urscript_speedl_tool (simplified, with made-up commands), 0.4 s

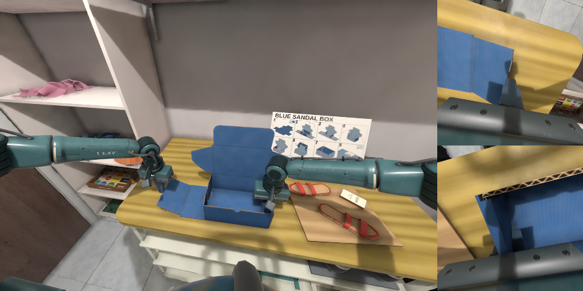R 183 519 325, 1 100 1, -99 1 15, 9. L -231 487 381, -1 100 0, -99 -1 14, 0. Base. Head 9 35. Camera 542, 0 58 82, 100 0 0

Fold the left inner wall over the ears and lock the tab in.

right: speedl(in_tool([0.000, 0.000, 0.000, -0.01, 0.00, 0.00]), a=5)
right: rq_move(255)
left: speedl(in_tool([-0.002, -0.047, -0.055, 0.00, 0.00, 0.00]), a=5)
left: rq_move(255)
set_base([0.000, 0.000, 0.000])
set_head([0.00, 0.00])
